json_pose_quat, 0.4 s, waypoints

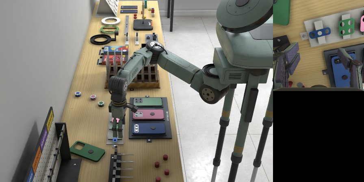R 673 120 79, -1 0 -100, -22 -98 1, 87. Base. Camera 591 1365 1120, 0 -83 -55, -100 0 -1
{"arm": {"position": [0.673, 0.120, 0.079], "rotation": [0.003, 0.994, -0.110, -0.004], "gripper": 0.087}, "base": [0.000, 0.000, 0.000]}

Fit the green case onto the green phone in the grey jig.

{"arm": {"position": [0.817, 0.194, 0.055], "rotation": [0.000, 0.974, -0.227, 0.003]}}
